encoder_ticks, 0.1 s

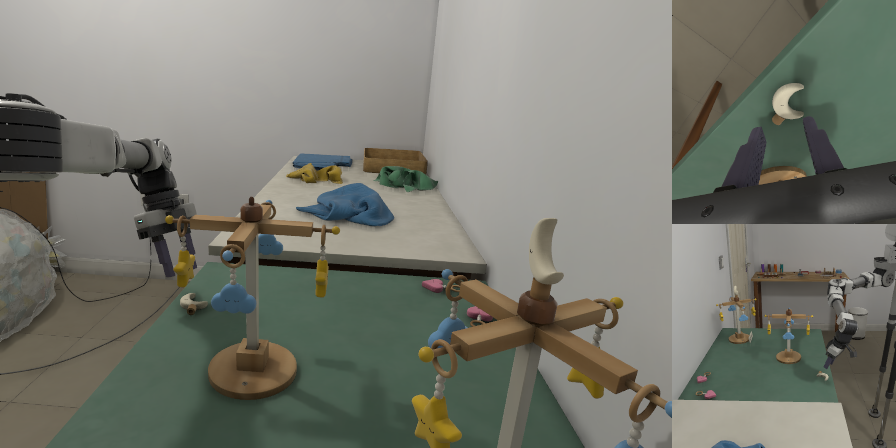R joints -37 87 -102 70 -104 91 -48, 515 557 82, 32 -14 -94, 40 92 0, 41. Torso joints 673. Base. Camera 992 -201 456, -20 93 -30, 97 23 5
1632,3038,886,2840,863,3085,1497,41,673,0,0,2048

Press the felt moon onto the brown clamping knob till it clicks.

1638,3022,873,2838,850,3066,1495,41,673,0,0,2048
